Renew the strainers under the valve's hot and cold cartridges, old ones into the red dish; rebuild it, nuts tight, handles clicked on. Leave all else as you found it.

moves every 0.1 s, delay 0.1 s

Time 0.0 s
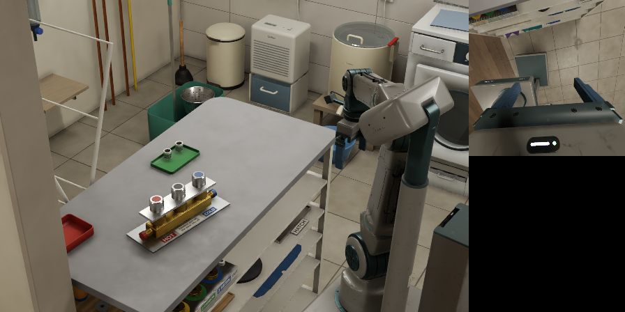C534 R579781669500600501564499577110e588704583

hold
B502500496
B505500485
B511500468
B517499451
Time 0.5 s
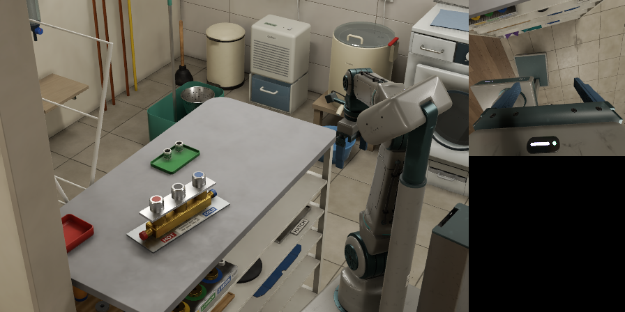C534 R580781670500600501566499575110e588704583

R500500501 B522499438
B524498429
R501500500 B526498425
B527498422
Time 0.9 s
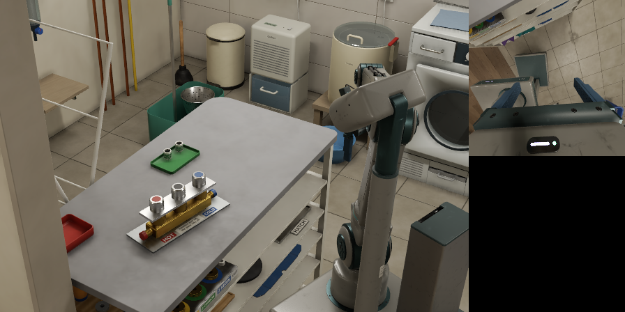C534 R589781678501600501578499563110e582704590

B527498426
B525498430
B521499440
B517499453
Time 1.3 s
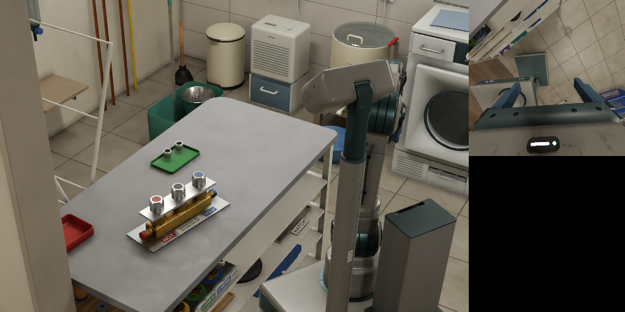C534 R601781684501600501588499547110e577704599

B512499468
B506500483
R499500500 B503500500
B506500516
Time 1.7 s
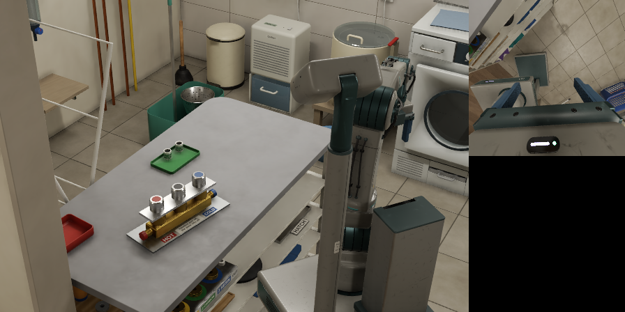C534 R607781686501600500593499538110e575704605

B513500531
B520500546
R499500501 B525501559
B529502569
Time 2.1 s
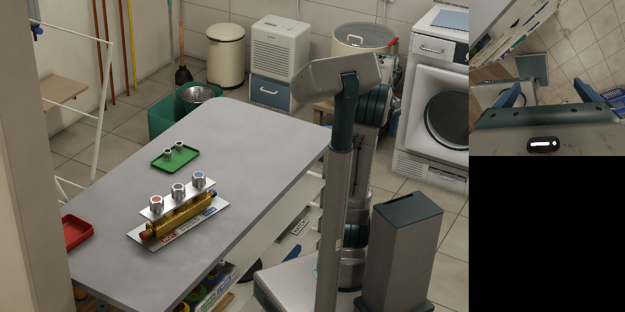C534 R597781693501600501589499546110e573704608

R499500501 B532502577
B534502580
B535503582
B534503582
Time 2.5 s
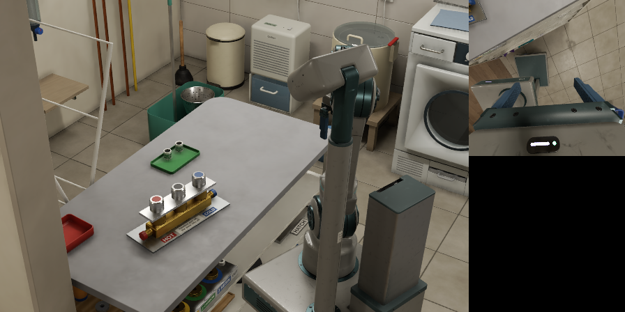C534 R571781706501600501577499563110e566704618

B533503578
B530502568
B526502558
B520501546
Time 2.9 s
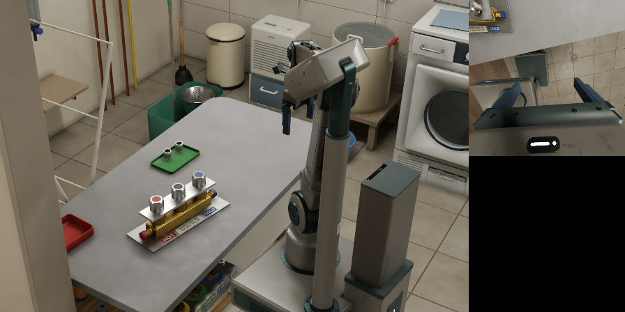C534 R543781714501600501563499578110e556704626

B514501533
B508501518
hold
R502500500
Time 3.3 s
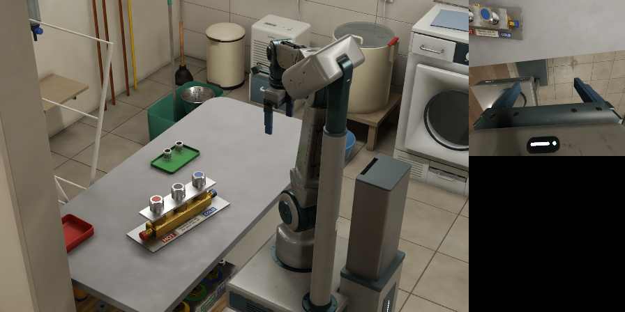C534 R532781715501600501556499583110e551704630

hold
hold
hold
R489500496500501500460 B500500500
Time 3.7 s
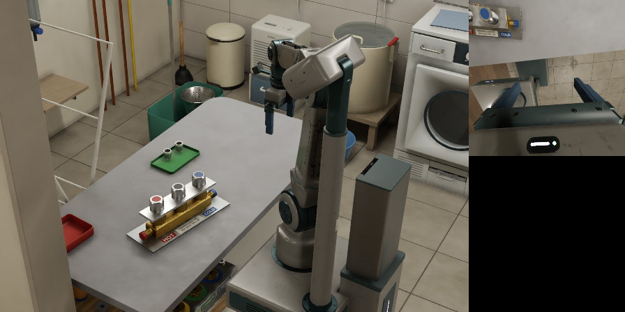C534 R533781715500600501556499583110e551704630

R477501491500502500460
R463503486500503500465
R456505484500503500500
R451508483500503500500
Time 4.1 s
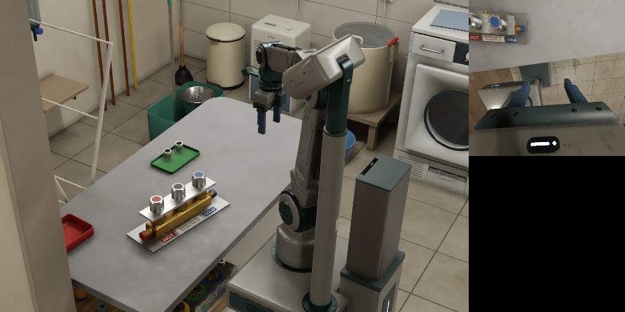C534 R522781711500600501558499581070e551704629

R450511482500503500500
R450514481499503500500
R451515482499503500500
R452518483
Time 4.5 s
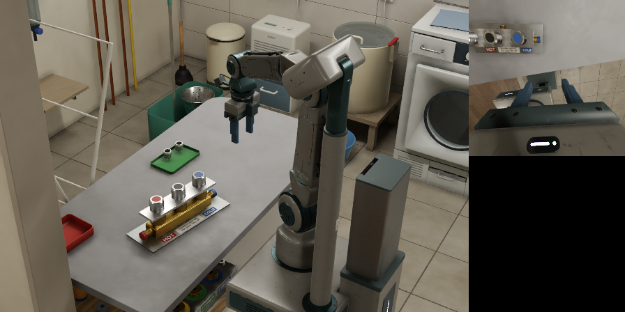C534 R502786704501600500562499579060e549704632

R453520483500503501500
R454523483500503501500
R454525483500503501500
R455526484500503500500
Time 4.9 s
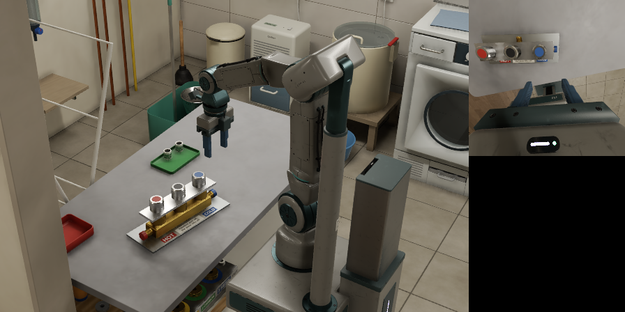C534 R483795697501600500565499576060e542703639

R456527484500503500500
R458528485
R461528486500502501500
R469524489500503501500
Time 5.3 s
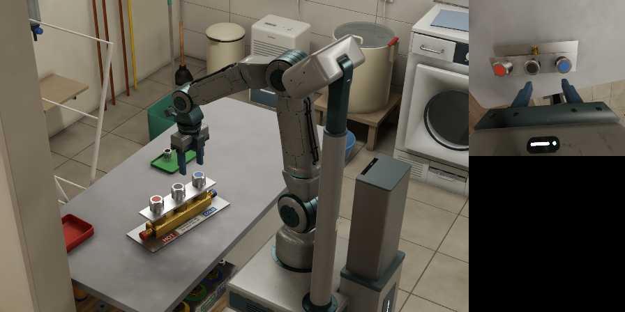C534 R465806691501600500567499574060e532705648

R478518492500503501500
R489509496
R496503499
hold
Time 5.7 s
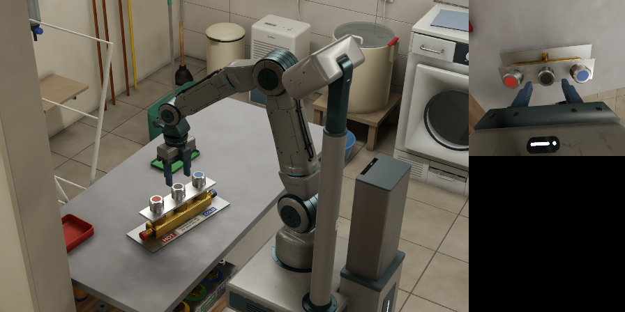C534 R457812688500600500570500572060e524707653

hold
hold
R500509500
R499519501
R499527501
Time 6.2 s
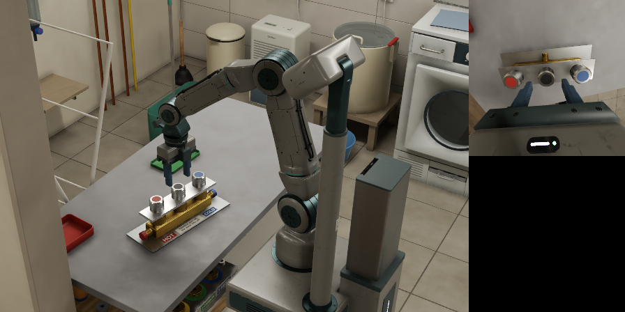C534 R457813688500600500570500572060e523707654

R499526501
R500522500
R500516500
R500508500
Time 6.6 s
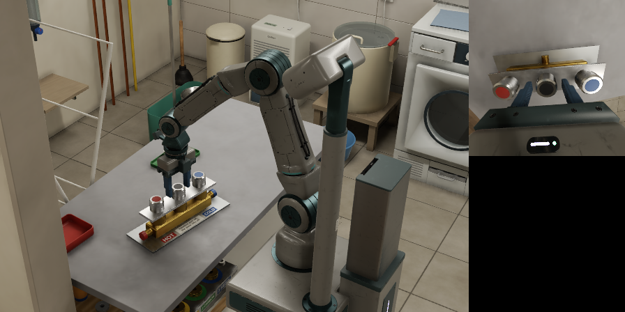C534 R456823689500600500570500572060e518709658

hold
R500500500
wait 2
R500500500500500500460
R500500500500500500460
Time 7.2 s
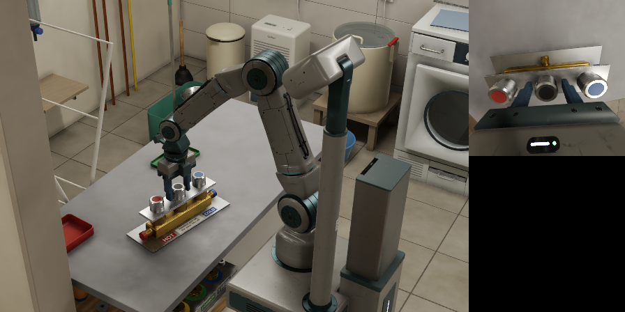C534 R456826689500600500569500572060e517710659

R500500500500500500460
R500500500500500500490
R500495500500500500490
R500486500500500500490
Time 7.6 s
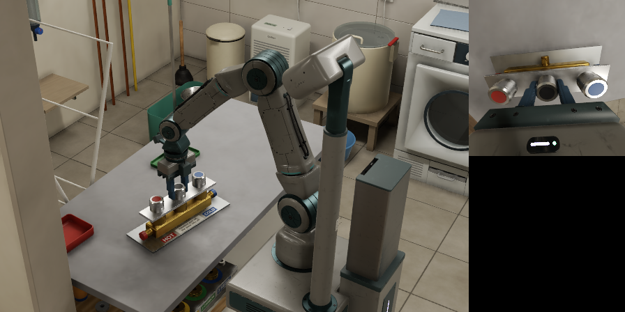C534 R456826689500600500569500572041e517710659

R500477499
R502473498
R507478493
R516490483
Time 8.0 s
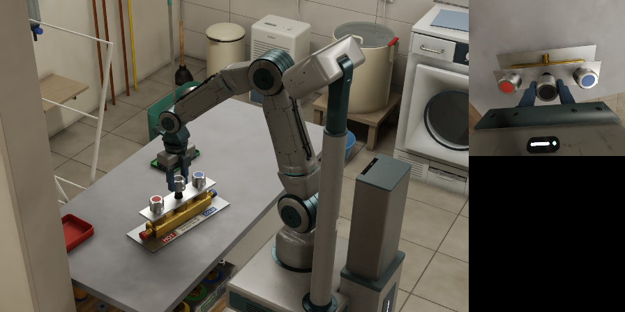C534 R457817688500600500569500572041e521708656

R524505473
R529518467
R528529467
R525537471
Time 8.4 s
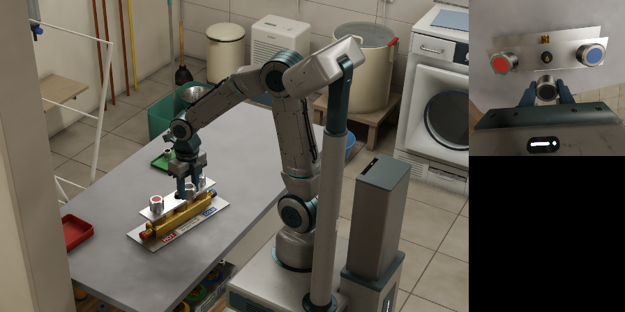C534 R466820677500600500569500572041e528706649

R519542478
R513544486
R507542493
R503536497
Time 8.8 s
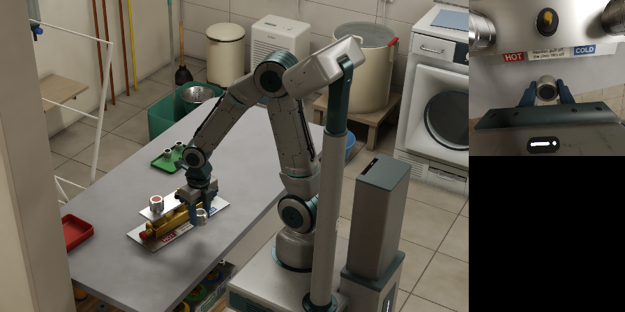C534 R473837669500600500569500572041e524707650

R501528499
R501520500
R500512501
hold
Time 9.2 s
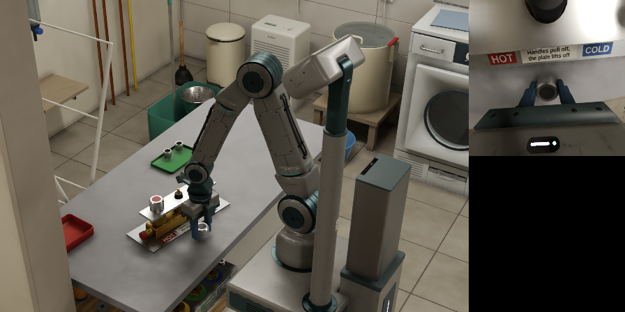C534 R473848668500600500569500572041e514711657

hold
R500500500500500500519
hold
hold
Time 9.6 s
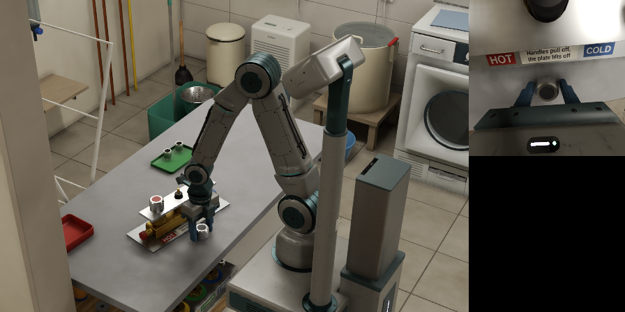C534 R473848668500600500569500572060e513711657

hold
R500498500
R500487500
R500473500
R498457500
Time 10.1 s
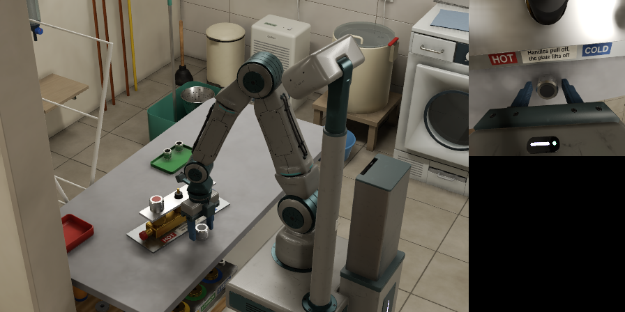C534 R473845668500600500569500572060e514710656

R494449501
R486447502
R477450503
R466458504
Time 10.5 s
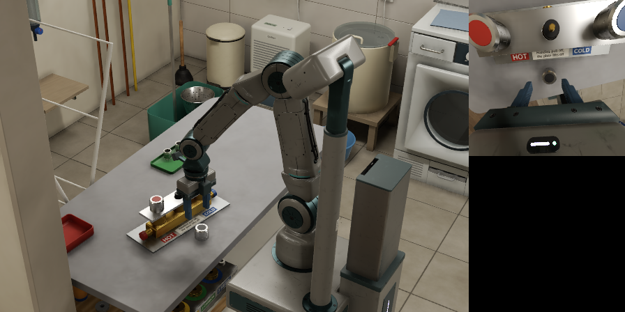C534 R470825669500600500570500572060e528705647

R457466505
R450479507
R448489507
R457502506
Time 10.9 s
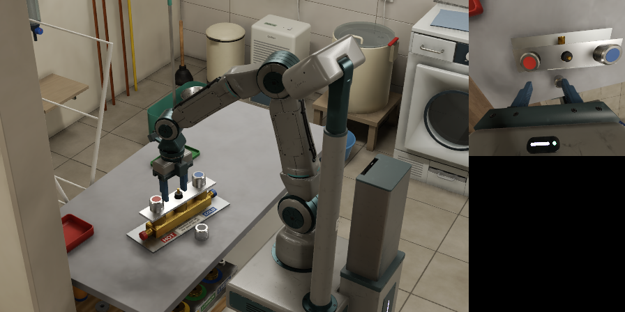C534 R452813672500600500570500572060e525706648

R469508504
R485508503
hold
hold
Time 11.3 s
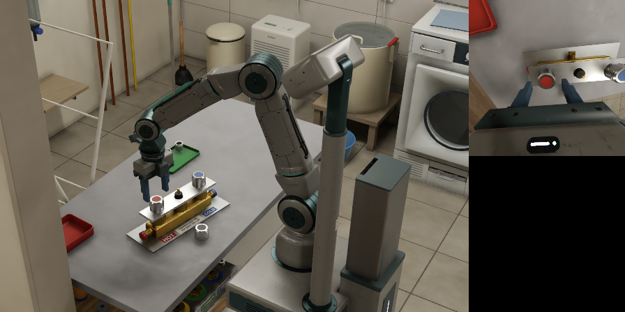C534 R441815673500600500570500572060e515710654

R500500500
hold
R500504500
R500511499
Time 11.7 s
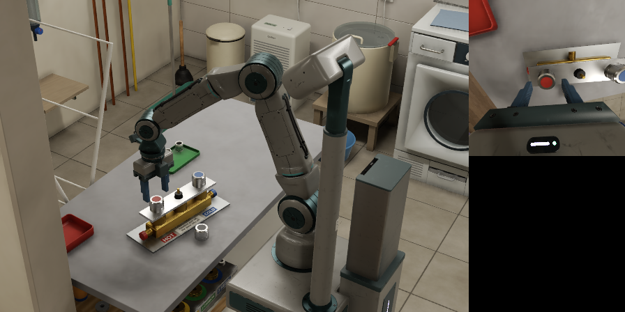C534 R441815673500600500570500572060e514710654

R500518499
R500521500
R501519500
R500515500
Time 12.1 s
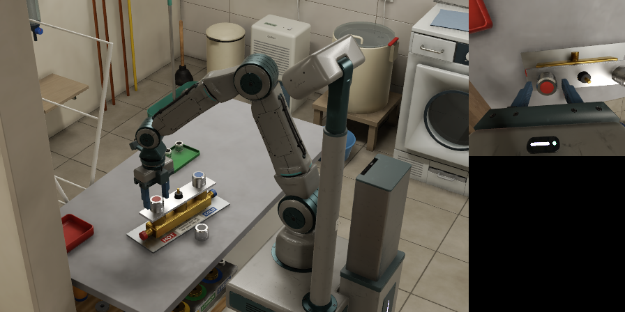C534 R441822673500600500570500572060e512711656

R500509500
hold
hold
hold
R500500500500500500460
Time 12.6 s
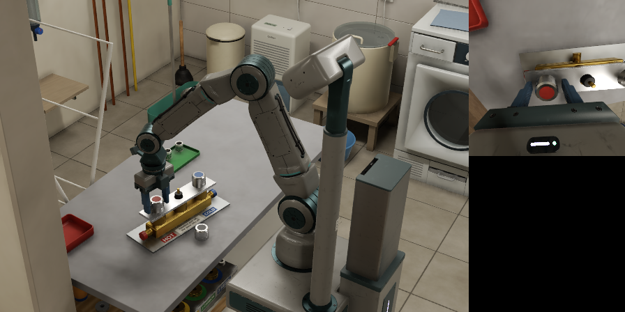C534 R441826673500600500569500572060e509712657

R500500500500500500460
R500500500500500500460
R500500500500500500490
R500495500500500500490
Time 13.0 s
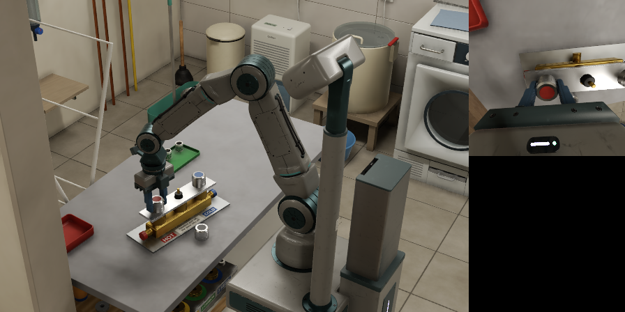C534 R441826673500600500569500572041e509712657

R500486500500500500490
R501476499
R502471499
R506476494
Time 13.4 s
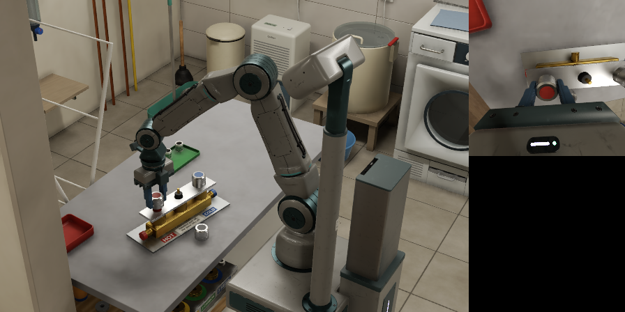C534 R442821673500600500570500572041e512711655

R514488486
R523505476
R528519471
R529531471
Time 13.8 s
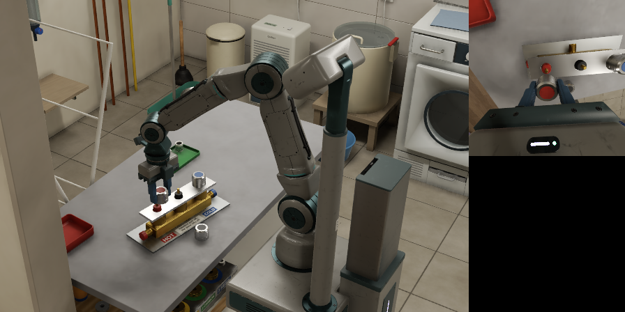C534 R446816668500600500570500572041e519708651

R527540474
R521544479
R515545485e478508510
R509541491
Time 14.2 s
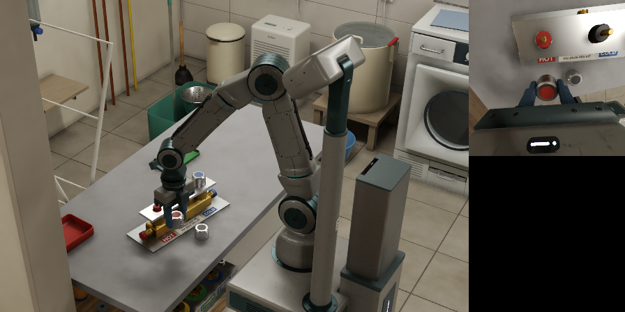C534 R457830657500600500569500572041e518708649

R505536495
R502528498
R501520499
R500512500
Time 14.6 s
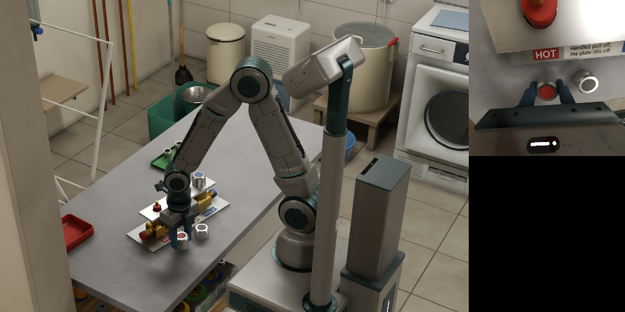C534 R459845654500600500569500572041e508712653

hold
R500501501
hold
hold
R500500500
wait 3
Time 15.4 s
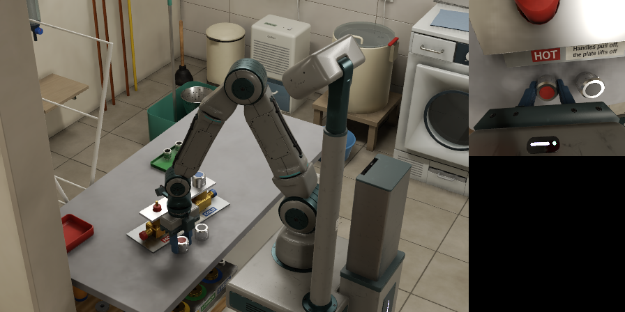C534 R459848654500600500569500572041e505714653

R500500500500500500519
hold
hold
hold
R500496500
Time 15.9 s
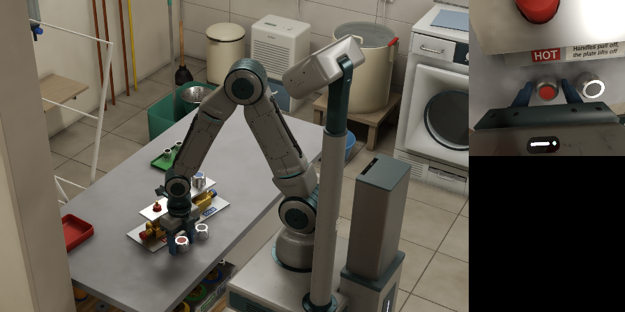C534 R459848654500600500569500572060e505714653

R500486500
R500475501
R501465503
R502461508
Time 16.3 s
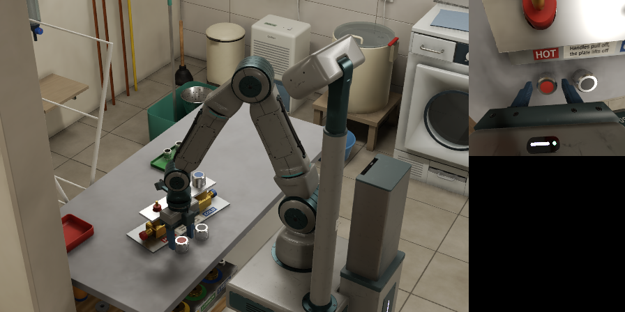C534 R459842654500600500569500572060e510711652

R504461517
R506464527
R508468536
R508472542
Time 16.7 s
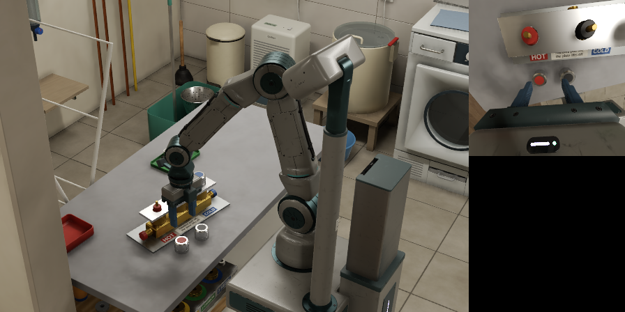C534 R461826662500600500569500572060e523707648

R510476546
R510480548
R511484550
R510488550
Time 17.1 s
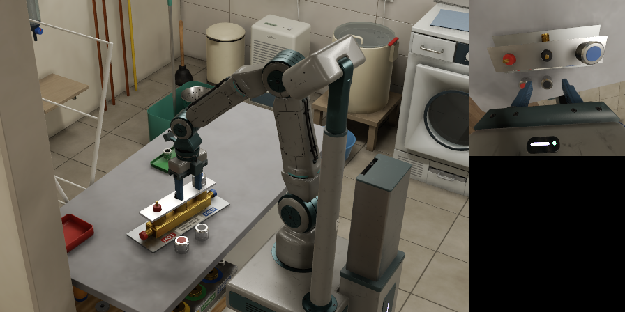C534 R466817681500600500569500572060e529705648

R510492549
R509497544500500500500
R508502534
R505505523
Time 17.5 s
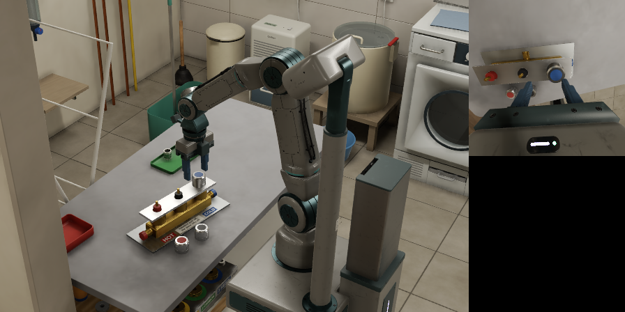C534 R470814700500600500569500572060e528706653

hold
R500501503
hold
hold
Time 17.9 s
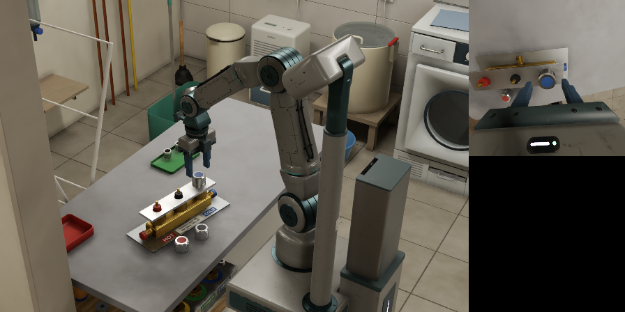C534 R471815704500600500569500572060e527707656

R500508500
R501516500
R501521500
R500520500
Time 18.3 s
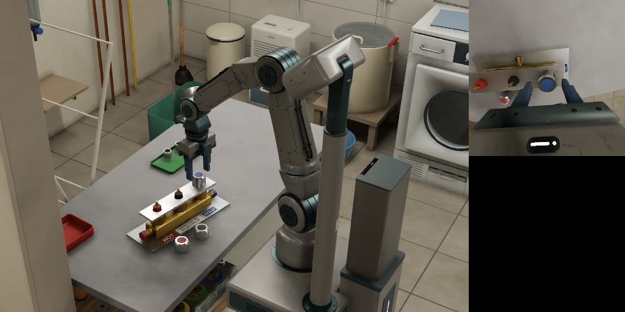C534 R471819704500600500569500572060e526707658

R500516500
R500512500
R501507500
hold
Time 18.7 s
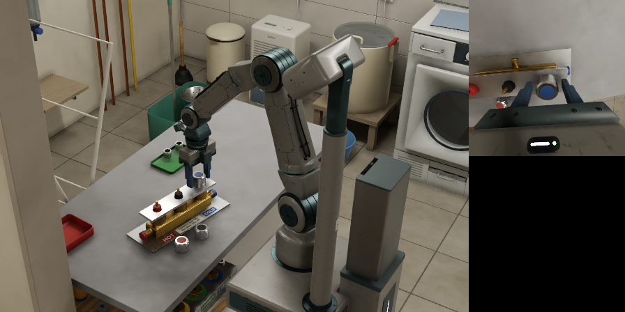C534 R471825704500600500569500572060e523709661

R500500500
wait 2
R500500500500500500460
R500500500500500500460
R500500500500500500460
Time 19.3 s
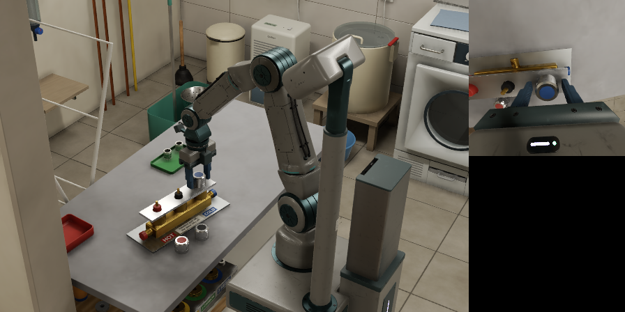C534 R471826704500600500569500572058e523709661

R500500500500500500490
R500495500500500500490
R500486500500500500490
R499476501
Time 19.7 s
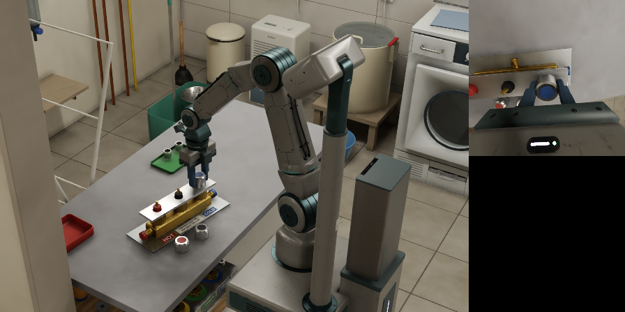C534 R471826704500600500569500572041e523709661

R500471501
R497478510
R492491522
R487508535
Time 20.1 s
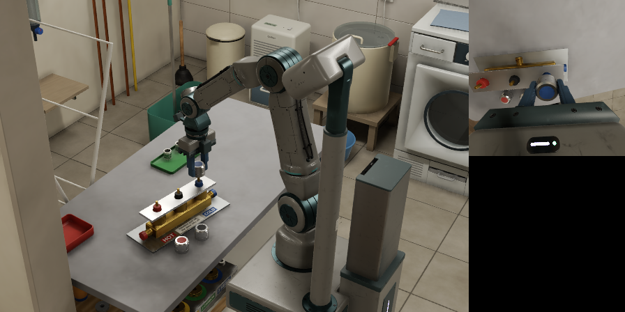C534 R471815705500600500569500572041e526707657

R485520543
R485530543
R486536540
R488541532
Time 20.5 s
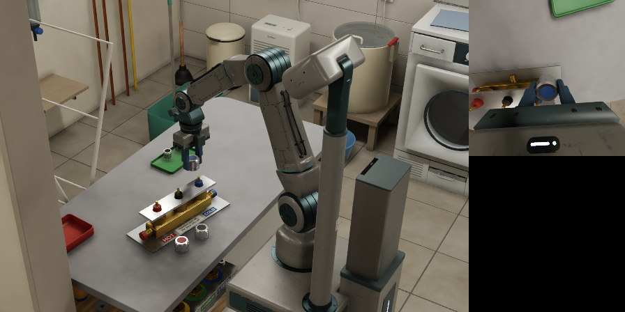C534 R466822721501600500570500572041e518713670

R492543524
R495542515e485522528
R497537508
R499529503
